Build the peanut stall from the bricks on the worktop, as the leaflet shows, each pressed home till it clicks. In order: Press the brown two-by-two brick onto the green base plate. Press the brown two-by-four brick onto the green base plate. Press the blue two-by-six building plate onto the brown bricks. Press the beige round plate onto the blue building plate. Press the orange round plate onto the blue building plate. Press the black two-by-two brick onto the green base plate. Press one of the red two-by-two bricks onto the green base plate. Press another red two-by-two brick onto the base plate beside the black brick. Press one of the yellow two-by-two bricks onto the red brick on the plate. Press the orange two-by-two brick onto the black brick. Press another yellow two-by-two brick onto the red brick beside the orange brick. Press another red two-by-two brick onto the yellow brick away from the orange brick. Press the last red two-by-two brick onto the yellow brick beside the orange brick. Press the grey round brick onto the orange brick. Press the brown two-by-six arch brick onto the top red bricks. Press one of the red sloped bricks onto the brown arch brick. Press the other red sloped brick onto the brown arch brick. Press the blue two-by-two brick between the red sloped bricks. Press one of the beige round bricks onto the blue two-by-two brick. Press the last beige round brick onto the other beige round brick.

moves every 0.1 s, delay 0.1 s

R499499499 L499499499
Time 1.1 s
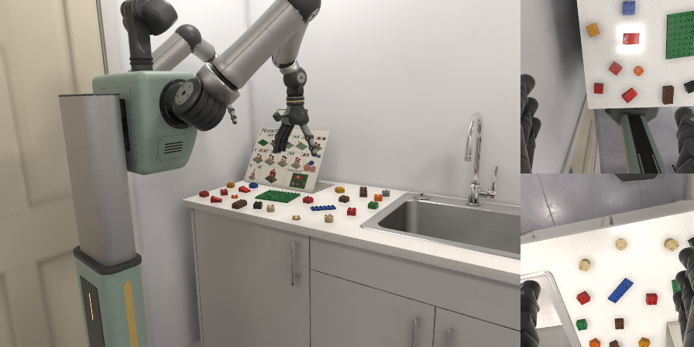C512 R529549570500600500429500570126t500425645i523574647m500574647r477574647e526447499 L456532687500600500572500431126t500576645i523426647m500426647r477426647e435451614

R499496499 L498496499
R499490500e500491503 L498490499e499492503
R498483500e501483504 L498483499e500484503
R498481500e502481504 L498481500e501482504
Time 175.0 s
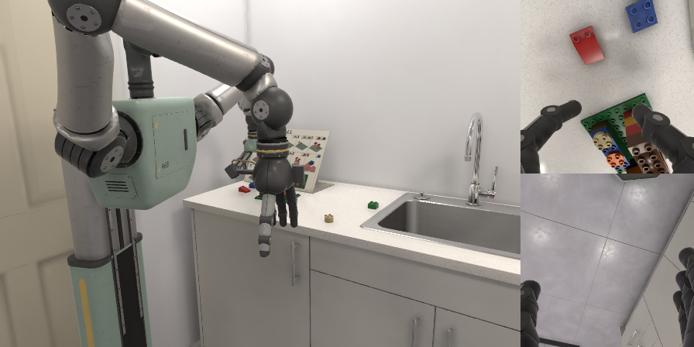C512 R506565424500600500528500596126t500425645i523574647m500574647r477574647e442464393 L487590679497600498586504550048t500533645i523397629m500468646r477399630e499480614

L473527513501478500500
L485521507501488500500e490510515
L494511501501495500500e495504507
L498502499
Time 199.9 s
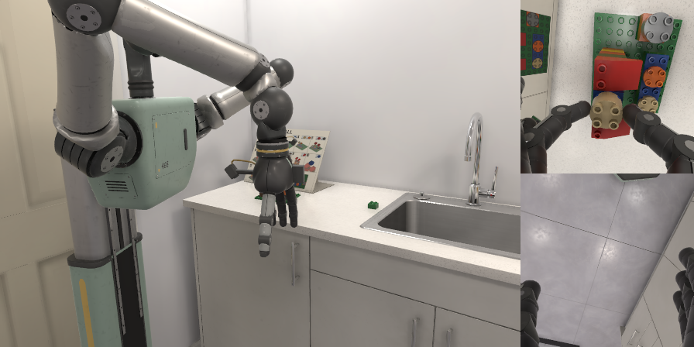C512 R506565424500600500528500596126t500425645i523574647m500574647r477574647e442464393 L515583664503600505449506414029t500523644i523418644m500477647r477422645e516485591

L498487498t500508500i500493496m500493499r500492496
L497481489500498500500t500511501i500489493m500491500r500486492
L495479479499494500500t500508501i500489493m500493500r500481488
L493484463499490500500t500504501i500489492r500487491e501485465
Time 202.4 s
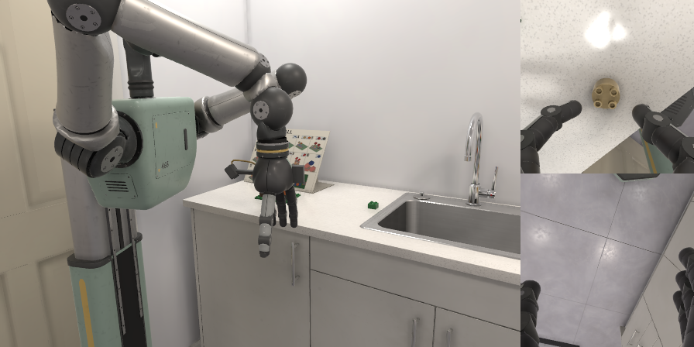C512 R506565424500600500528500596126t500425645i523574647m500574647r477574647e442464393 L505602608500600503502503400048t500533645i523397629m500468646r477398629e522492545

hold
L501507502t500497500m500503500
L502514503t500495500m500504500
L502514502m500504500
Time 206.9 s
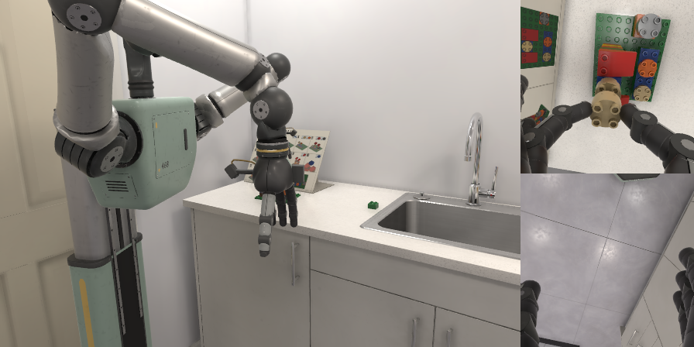C512 R506565425500600500528500596126t500425645i523574647m500574647r477574647e442464393 L515575665502600503449503414024t500521644i523421645m500479646r477422645e513481591

L499504499
L498502499
L498503499
L499505499
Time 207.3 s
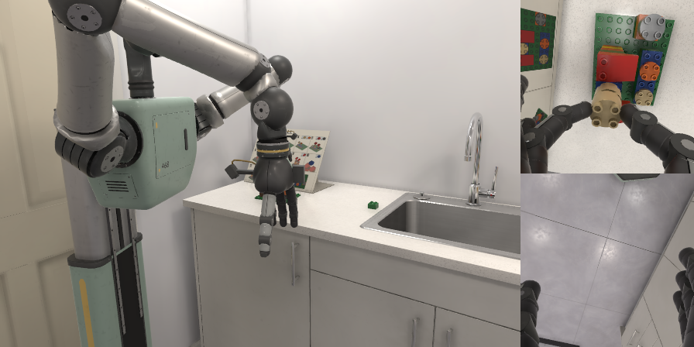C512 R506565424500600500528500596126t500425645i523574647m500574647r477574647e442464393 L515577665502600504449504414024t500521644i523421645m500479646r477422645e515483591

L499507499501500500500
L499509499
L499508500
L499507500
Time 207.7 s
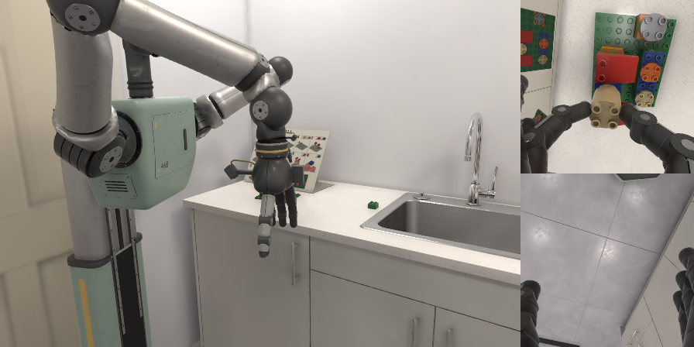C512 R506565424500600500528500596126t500425645i523574647m500574647r477574647e442464393 L515579664502600505449505414024t500520643i523421645m500478646r477422645e515484590

hold
L499504500
L499502500
L499501500
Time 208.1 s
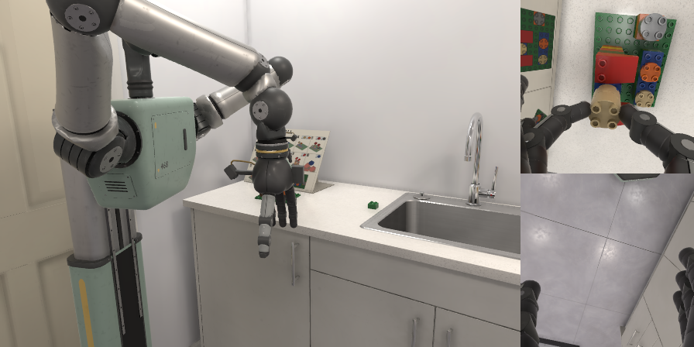C512 R506565424500600500528500596126t500425645i523574647m500574647r477574647e442464393 L515579664502600505449505414024t500520643i523421645m500478646r477422645e515484590

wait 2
L499501500t500481493m500532486r500501500
L499500500t500493498m500512497r500501500
Lt500500499m500500501r500499500
Lt500500499m500499500r500499500
L499500500t500500499
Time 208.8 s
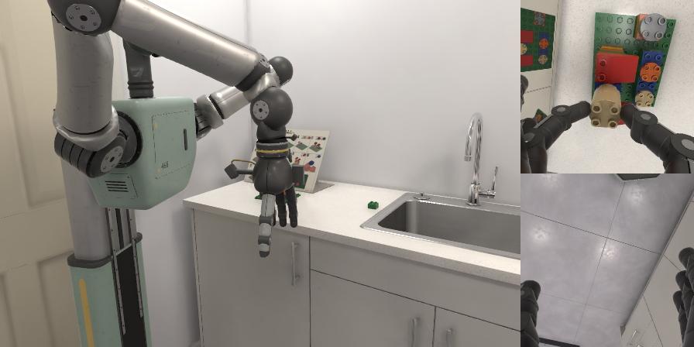C512 R506565424500600500528500596126t500425645i523574647m500574647r477574647e442464393 L515578665502600505449505414027t500521644i523421645m500477646r477422645e515484590

L499498500t500501500m500500499
L498493499t500502500m500498499e496493500
L498487499t500508501i500492496m500494500r500492496e495490498
L495479495t500513501i500486492m500489500r500486492
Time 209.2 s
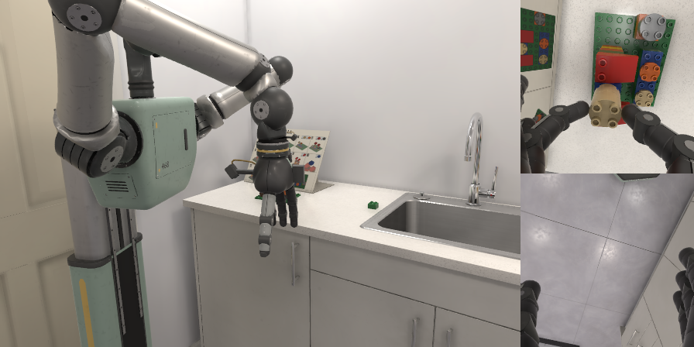C512 R506565425500600500528500596126t500425645i523574647m500574647r477574647e442464393 L515578665502600504449505414030t500523644i523421645m500475646r477421645e515482590

L492473489t500513501i500483489r500486492
L485472479i500486490r500487491
L478474469i500491493r500489492
L473478464i500494495r500492493e492477466
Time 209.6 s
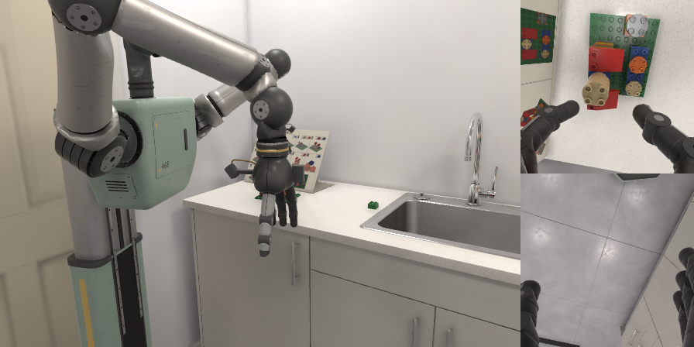C512 R506565425500600500528500596126t500425645i523574647m500574647r477574647e442464393 L512568660502600505449505414052t500535645i523404635m500465646r477406636e513477584

L473483464r500495496e490477468
L477487470499500500500
L484491479i500498498r500497497
L492496490i500499499r500498498
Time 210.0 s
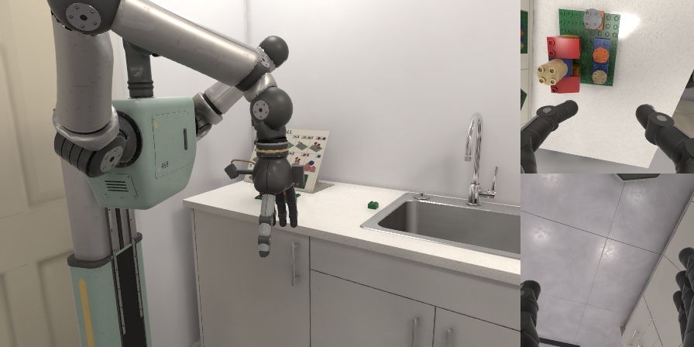C512 R506565424500600500528500596126t500425645i523574647m500574647r477574647e442464393 L502560646502600505449505414055t500537645i523399630m500464646r477399631e511469571

hold
Lr500497497
Lr500497497
hold
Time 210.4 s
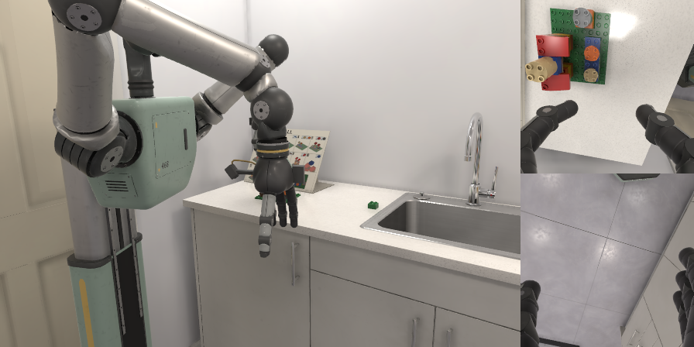C512 R506565424500600500528500596126t500425645i523574647m500574647r477574647e442464393 L500559643502600504449505414055t500537645i523398629m500464646r477400631e510469569

hold
hold
hold
hold
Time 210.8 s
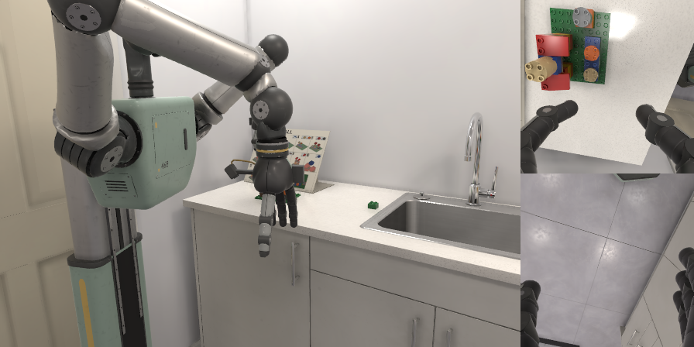C512 R506565424500600500528500596126t500425645i523574647m500574647r477574647e442464393 L500559643502600504449505414055t500537645i523398629m500464646r477400631e510469569

hold
hold
hold
hold
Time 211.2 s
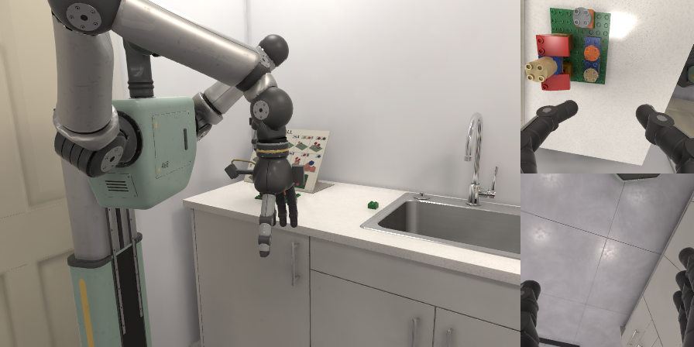C512 R506565424500600500528500596126t500425645i523574647m500574647r477574647e442464393 L500559643502600504449505414055t500537645i523398629m500464646r477400631e510469569

hold
hold
hold
hold
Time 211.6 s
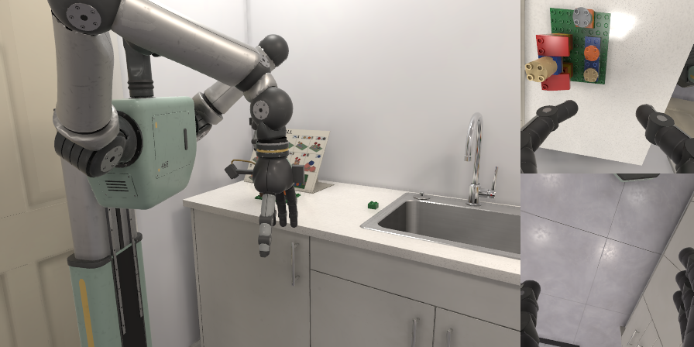C512 R506565424500600500528500596126t500425645i523574647m500574647r477574647e442464393 L500559643502600504449505414055t500537645i523398629m500464646r477400631e510469569

done
